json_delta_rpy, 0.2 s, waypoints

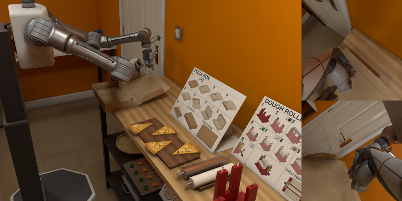R 673 51 127, 59 3 -81, 61 63 47, 0, tips 22 48 87, 19 51 134, 7 47 80, -11 43 71. L 760 45 145, -10 -67 -74, -26 -70 66, 0, tips 22 -47 87, 19 -50 134, 7 -47 80, -11 -43 71. Base. Camera -30 -1611 810, 38 81 -44, 91 -43 0

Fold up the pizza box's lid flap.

{"right": {"position": {"x": -0.7, "y": 0.3, "z": 0.1}, "rotation": {"roll": 0.0, "pitch": -0.1, "yaw": 0.0}, "thumb": {"thumb_x": 0.2, "thumb_y": 0.7, "thumb_z": 0.2}, "index": {"index_x": 0.3, "index_y": 1.4, "index_z": 0.8}, "middle": {"middle_x": -0.1, "middle_y": -0.2, "middle_z": 0.5}, "ring": {"ring_x": 0.0, "ring_y": 0.0, "ring_z": -0.1}}, "left": {"position": {"x": -0.6, "y": 0.4, "z": 0.3}, "thumb": {"thumb_x": 0.2, "thumb_y": -0.5, "thumb_z": -0.3}, "index": {"index_x": -0.5, "index_y": -0.7, "index_z": 0.6}, "middle": {"middle_x": -0.3, "middle_y": 0.0, "middle_z": -0.3}, "ring": {"ring_x": -0.4, "ring_y": 0.0, "ring_z": -0.2}}, "base": {"forward": 34.3, "left": 3.3, "turn_left": 0.1}}
